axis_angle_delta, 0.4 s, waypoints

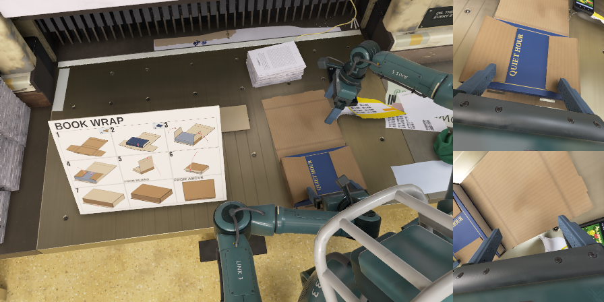R 538 -333 76, 1 29 -96, 78 -60 -17, 101. L 323 -189 55, 69 -24 -68, -33 -94 0, 110. Base. Camera 103 246 1038, 42 -21 -88, -48 -87 -2

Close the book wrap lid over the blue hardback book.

right position: 4.9 -1.1 -2.2; rotation: -0.38 -0.06 0.92 17.0; gripper: 10.7
left position: 0.2 0.1 -1.0; rotation: 0.17 0.98 -0.04 1.5
base: 0.0 0.0 0.0
